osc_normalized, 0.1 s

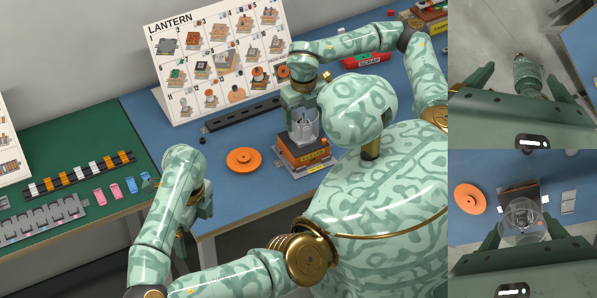R 475 -190 129, 0 -1 -100, -32 -95 0, 81. L 350 299 217, 0 0 -100, 32 -95 0, 110. Base. Camera -481 890 1471, 54 -46 -71, -69 -72 -7

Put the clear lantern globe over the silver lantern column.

[0.001, 0.000, -0.014, 0.000, 0.000, 0.000, -0.41, 0.000, 0.000, 0.000, 0.000, 0.000, 0.000, -1.00, 0.000, 0.000, 0.000]
